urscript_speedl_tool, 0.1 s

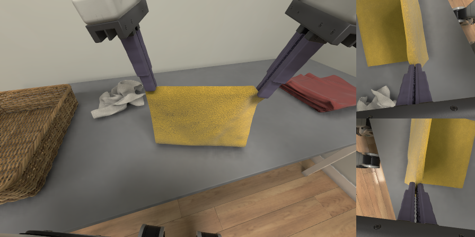R 191 159 242, -13 98 12, 9 -11 99, 4. L -66 159 268, 15 98 10, -9 11 -99, 2. Base. Head 6 46. Camera 1170, 0 72 70, 100 0 0

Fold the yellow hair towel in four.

speedl(in_tool([-0.009, 0.122, 0.059, 0.06, 0.00, 0.01]), a=5) # right
rq_move(242) # right
speedl(in_tool([-0.002, -0.127, 0.057, -0.05, -0.03, -0.04]), a=5) # left
rq_move(255) # left
set_base([0.000, 0.000, 0.00])
set_head([0.00, 0.00])
